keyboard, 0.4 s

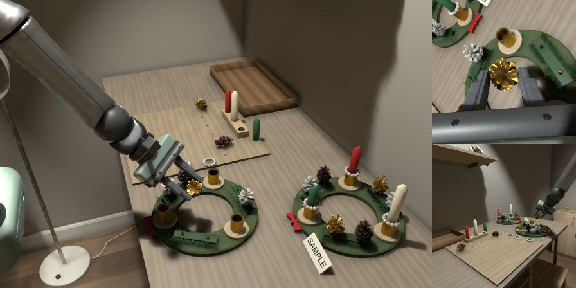R -61 567 644, 72 69 -12, -53 42 -74, 37. Camera 1572, -1 57 82, 100 1 0

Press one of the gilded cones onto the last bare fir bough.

> a25 f27 s47 k23 q14 j3 x12
